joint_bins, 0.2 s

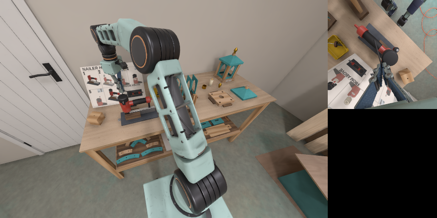R joints -10 37 17 64 -10 81 -32, 587 196 225, 1 0 -100, -84 54 -1, 3. Torso joints 282. Base. Camera -3 112 618, 66 -20 -72, -30 -96 0

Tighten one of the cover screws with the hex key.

118 126 110 130 139 126 213 0 128 128 128 128
